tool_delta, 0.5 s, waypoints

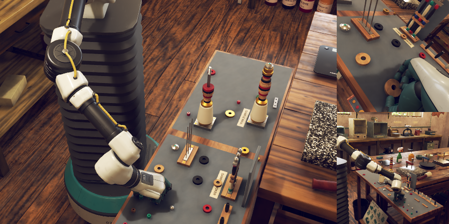R -39 1040 767, -1 98 17, 100 0 6, 22, tips 16 21 106, 17 71 107, 6 43 74, -10 40 66, -22 39 59. Base. Camera 1895, 1 67 74, 100 -1 0

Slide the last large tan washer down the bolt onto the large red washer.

R501500491500500500483t500503500i501494499m500500497r500500497l501501497
